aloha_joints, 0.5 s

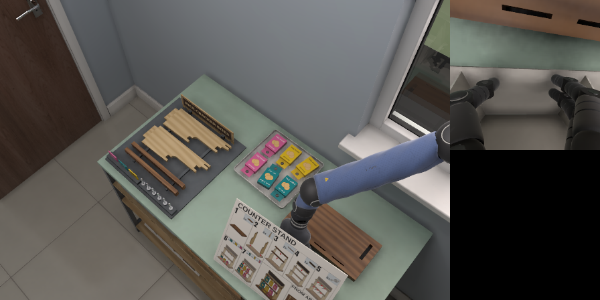R joints 80 2 -126 76 -40 15 -44, 678 188 28, -22 26 -94, -84 -54 5, 99, tips 0 -62 177, 15 60 178, -15 60 178. Torso joints 901. Base. Camera 213 510 1620, 51 -14 -85, -33 -94 -4
[1.402, 0.031, -2.202, 1.323, -0.700, 0.258, -0.761, 0.65, 0.000, -0.062, 0.177, 0.015, 0.060, 0.178, -0.015, 0.060, 0.178, 0.901, 0.000, 0.000, 0.000]

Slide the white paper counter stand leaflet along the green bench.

[1.386, 0.006, -2.186, 1.320, -0.708, 0.239, -0.725, 0.66, 0.000, -0.062, 0.176, 0.015, 0.061, 0.178, -0.015, 0.061, 0.178, 0.901, 0.000, 0.000, 0.000]
